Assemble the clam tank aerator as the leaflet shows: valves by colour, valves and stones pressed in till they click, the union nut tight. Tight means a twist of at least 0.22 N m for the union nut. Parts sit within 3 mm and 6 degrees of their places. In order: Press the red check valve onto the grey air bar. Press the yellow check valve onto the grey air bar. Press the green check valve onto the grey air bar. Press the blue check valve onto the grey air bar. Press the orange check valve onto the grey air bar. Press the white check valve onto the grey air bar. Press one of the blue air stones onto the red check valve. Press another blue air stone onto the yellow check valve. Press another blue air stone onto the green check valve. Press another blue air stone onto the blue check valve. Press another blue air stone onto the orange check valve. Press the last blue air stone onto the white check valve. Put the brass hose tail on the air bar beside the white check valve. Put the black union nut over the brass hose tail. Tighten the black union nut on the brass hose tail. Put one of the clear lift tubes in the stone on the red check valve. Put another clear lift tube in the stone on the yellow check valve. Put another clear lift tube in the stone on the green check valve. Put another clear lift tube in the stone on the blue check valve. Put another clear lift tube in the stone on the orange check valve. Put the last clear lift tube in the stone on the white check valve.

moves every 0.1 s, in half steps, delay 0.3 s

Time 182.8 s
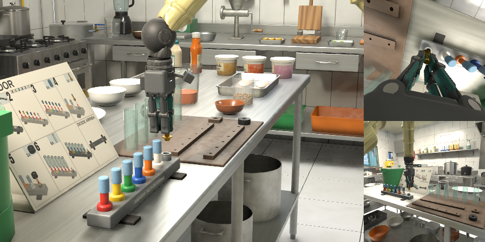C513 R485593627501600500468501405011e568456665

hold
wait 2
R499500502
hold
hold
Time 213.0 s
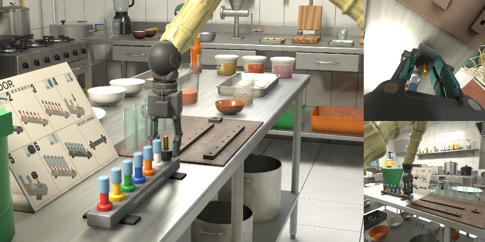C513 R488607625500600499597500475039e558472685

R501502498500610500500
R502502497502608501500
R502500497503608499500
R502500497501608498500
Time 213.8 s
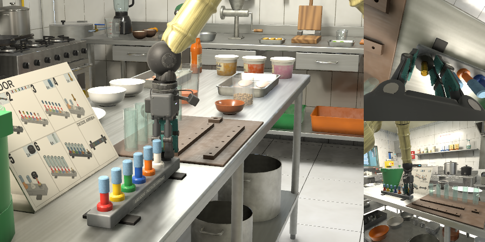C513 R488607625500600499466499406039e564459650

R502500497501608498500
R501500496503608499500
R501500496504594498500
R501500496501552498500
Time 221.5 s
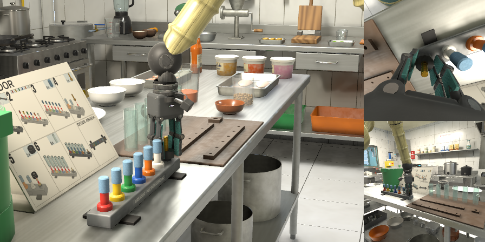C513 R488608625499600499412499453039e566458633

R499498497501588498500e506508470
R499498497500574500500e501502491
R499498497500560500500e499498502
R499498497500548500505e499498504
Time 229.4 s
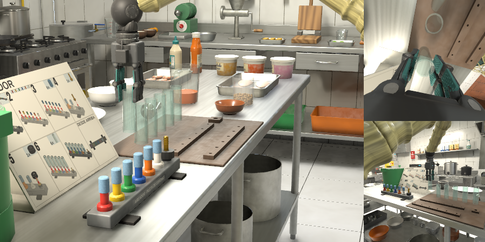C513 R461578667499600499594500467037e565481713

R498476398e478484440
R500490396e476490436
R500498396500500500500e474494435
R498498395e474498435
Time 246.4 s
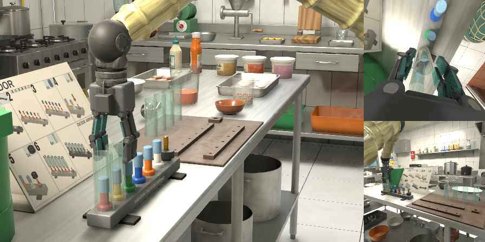C513 R464588555501600500595499468052e544487635

R503450531500500500503
R505456561
R506472588e515468575
R506486603e514474587
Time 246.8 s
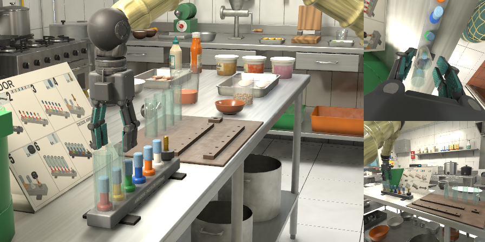C513 R464581557501600500595499468055e545485636

R507496605e515478585
R506498603500500500500e516480580
R508498604e519482580
R507498605e520486578
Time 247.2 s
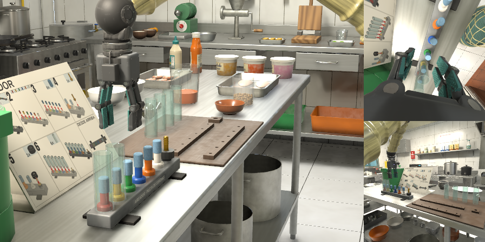C513 R466576577500600500595500468055e549477651

R507500605e521490577
R508500604e524490576
R508500604e524494576
R507498605e525496574
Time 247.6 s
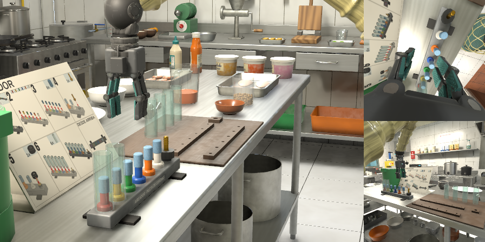C513 R467575600500600500595500468055e553473669

R508500604e527498571
R506500603e528502569
R506500603e530504570
R508498604
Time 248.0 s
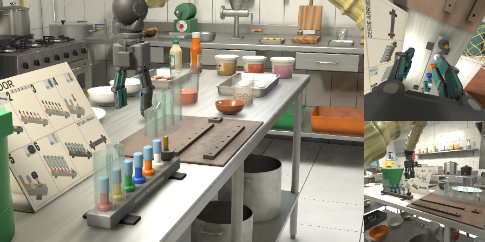C513 R468575624500600499595500468055e558472686

R507500605
R507498605
R506500603e533512566
R506500603e533516566
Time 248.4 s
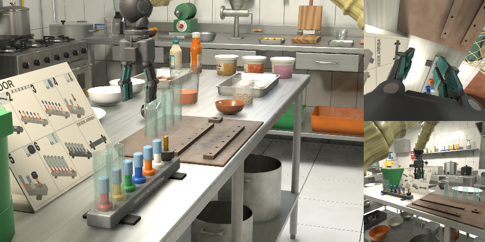C513 R470576647500600500595500468055e565472702

R508500604500500500500e534516561
R508500604e534514557
R506502603e532516553
R504504602e529520551
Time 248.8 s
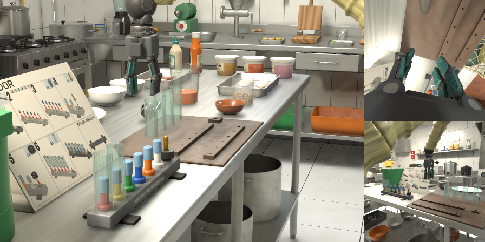C513 R471576671500600499595500468055e573475717

R506512595e527522547
R507520584e522522539
R503524557e511520527
R502524530
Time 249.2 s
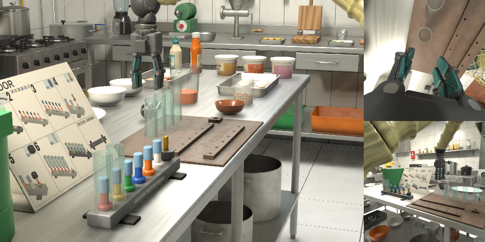C513 R473577694500600499595500468055e580479730

R501514510
R502504501
hold
hold
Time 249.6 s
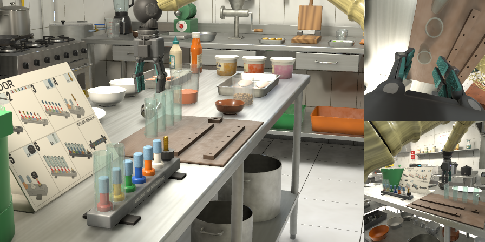C513 R473582706500600499595500468055e583484736

hold
hold
R501498496
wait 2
R501498498
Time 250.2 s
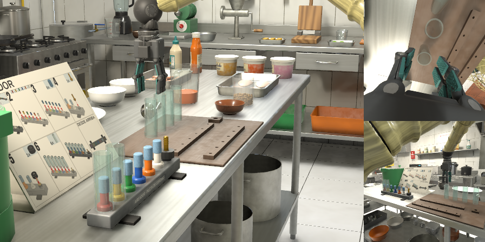C513 R473582706500600500595500467055e583484736

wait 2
R501518498
R500538500
R500548500
R500546500
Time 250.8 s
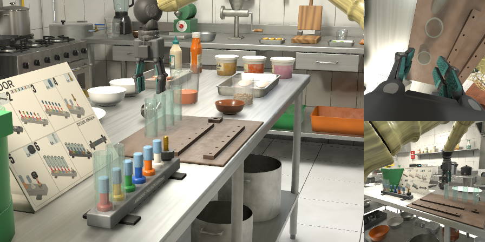C513 R474582705500600500595500467055e583484736

R501534498
R501518498501500503460
R501506498502500501460
R501500498500500500460
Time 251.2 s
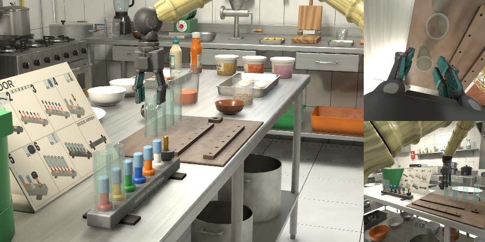C513 R473592706501600500595499468055e580487736

R501498498500500500463
hold
hold
hold
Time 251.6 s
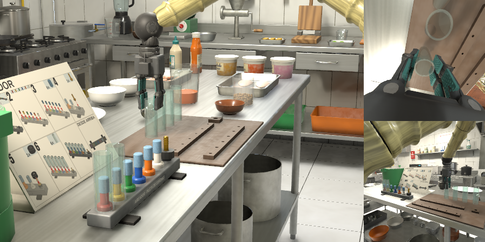C513 R474594706500600500595500468037e579487736

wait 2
R501494498
R501488498
R499472497e508498506
R501454496e512492503
R501432488
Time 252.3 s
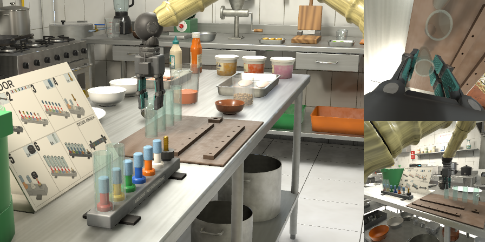C513 R474594706500600500595500468037e579487736

R499414473
R497408450
R499420430
R498442412e488468461
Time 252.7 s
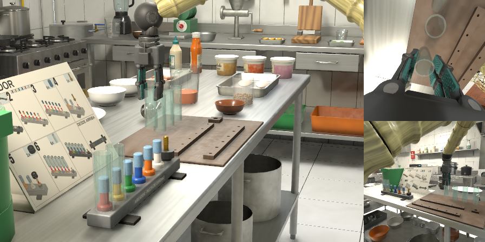C513 R474584705500600500595500468037e582484736

R497464400
R496482394
R497492390
R497498390e469486446
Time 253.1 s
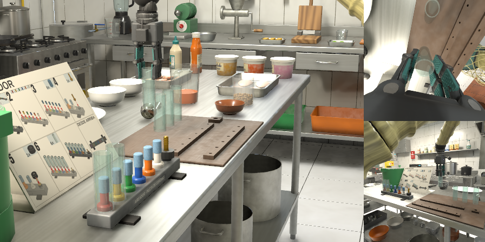C513 R473567690500600500595500468037e582475728

R497500390e467490444
R496500391e468488440
R497498390e470490437
R498498388e470492434
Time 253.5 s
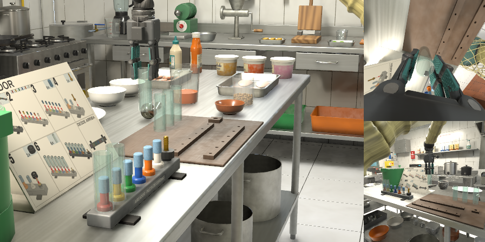C513 R472565666500600501595500468037e576470715

R497498390
R496500391
R497500392
R497498390e473500429
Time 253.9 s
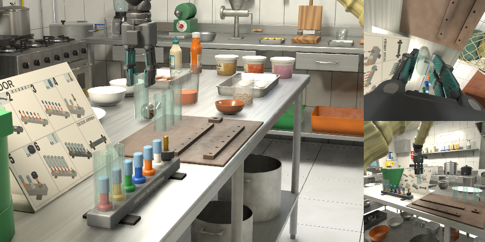C513 R471565641500600501595500468037e568468700

R497498390e473504429
R496500391e475506426
R496500391e476506424
R497500390e477508422
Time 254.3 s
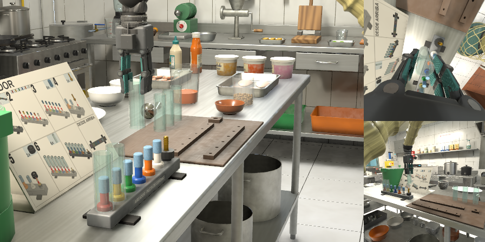C513 R471565617500600500595500468037e562467684

R496498391e480510422
R497500397e482514423
R497500407e486514428
R498498427e491512446
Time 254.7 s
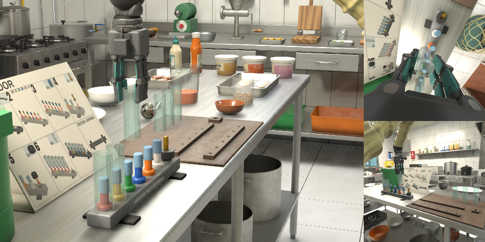C513 R469565592500600500595500468037e556468666

R499498451e495510465
R500498478e497504483
R501500496e499500497
Re499500502
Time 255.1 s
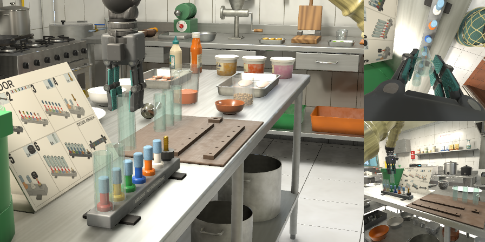C513 R469565572500600500595500468037e553471650

hold
hold
hold
hold
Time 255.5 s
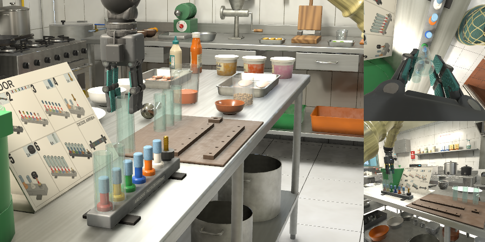C513 R469565569500600500595500468037e552472648

R501498503
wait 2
R501500498
hold
R501508498
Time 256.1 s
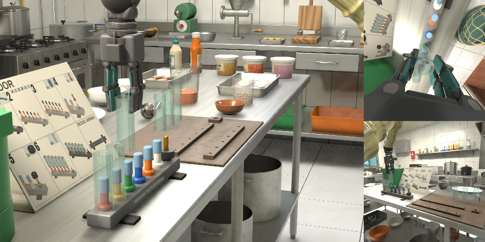C513 R469565569500600500595500468037e553472648

R503524499
R503542499
R503554499
R503556499
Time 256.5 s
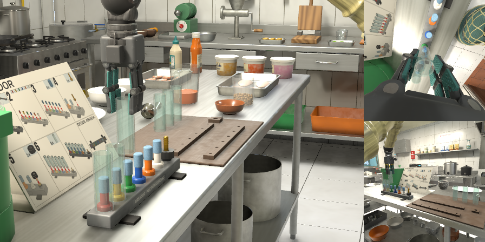C513 R469566569500600500595500468037e552472648

R501554498
R501544498e486520500
R500534500
R500524500
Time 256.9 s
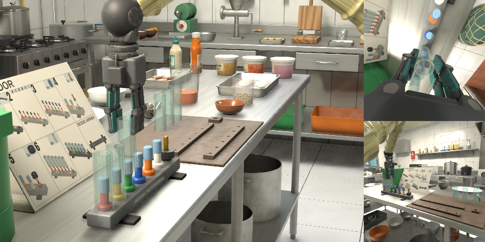C513 R469578569500600500595500468037e550475647

R500518500
R502518501
R502518501
R500514500
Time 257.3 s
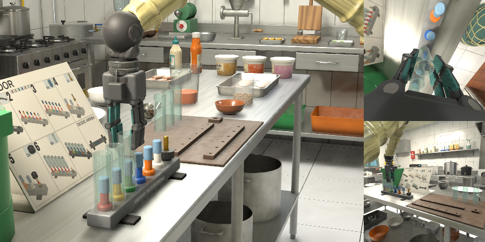C513 R469585569500600500595500468037e547479647

hold
hold
R501506498500500500515
R501504498
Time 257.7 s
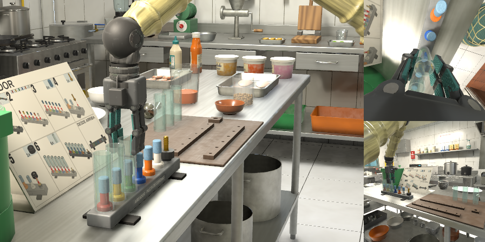C513 R469588569500600500595500468037e547480646

hold
R500496500
R500492500
R500486500
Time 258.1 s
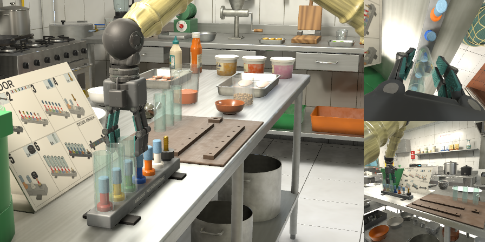C513 R469589569500600500595500468052e547480646

R501470498
R502454504500500500503
R502448533500500500503
R503456567e519472558
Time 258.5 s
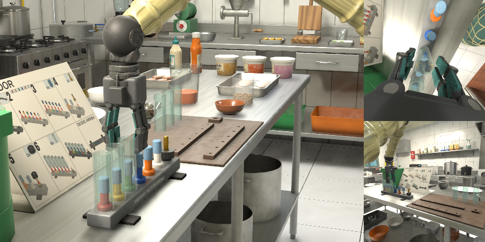C513 R469586569500600500595500468052e547479647

R505474593e519476575
R507488605e520480581
R508496607e522484582
R509498605e523488580
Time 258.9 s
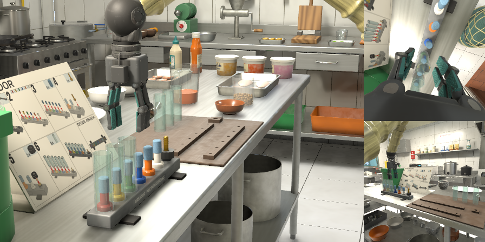C513 R470576579499600500595500468055e551474653

R508500607e523492580
R507498608e524494579
R507500608e527496575
R508498607e528498574
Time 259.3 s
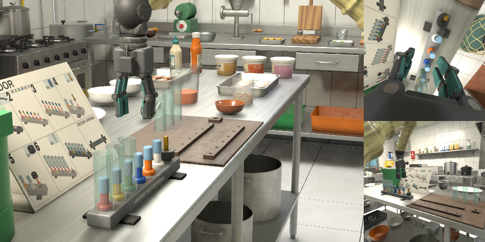C513 R472576603499600499595500468055e556470672

R509500605e529500572
R508500607e530502570
R508500607e532506572
R507498608e533508570
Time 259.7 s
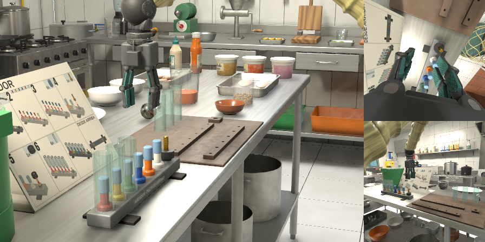C513 R473575627500600499595500468055e562469690

R508498607e533508566
R508500607e534510564
R507500605e533514563
R507500605e534516561
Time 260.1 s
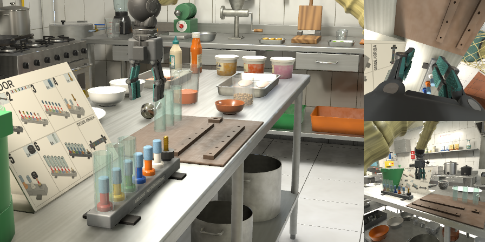C513 R475575652500600499595500468055e570470706

R507500605e534516557
R507498605e535518555
R508498607e534520554
R508500607e533520551
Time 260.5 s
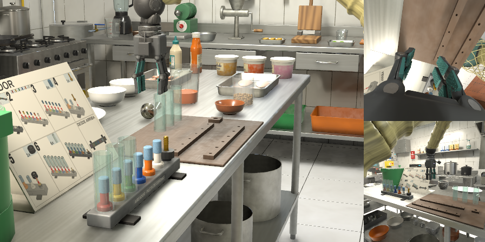C513 R476576676500600499595500468055e577473721

R507502605e533522548
R508506604e530524544
R508512597e525526541
R504516587
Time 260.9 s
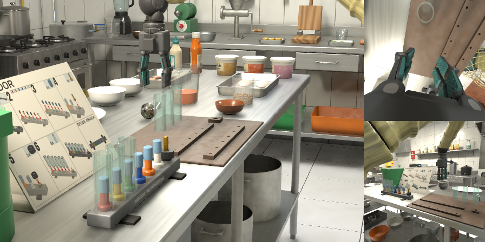C513 R478576700500600499595500468055e586478734

R505522561
R502524533
R501514510
R502504501
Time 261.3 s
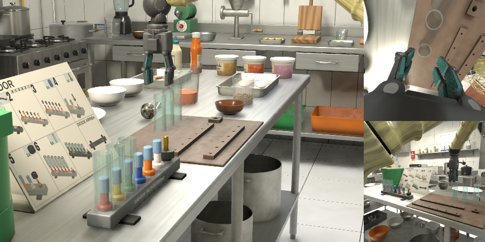C513 R479579721500600499595500468055e592484743

R501498498
hold
hold
hold
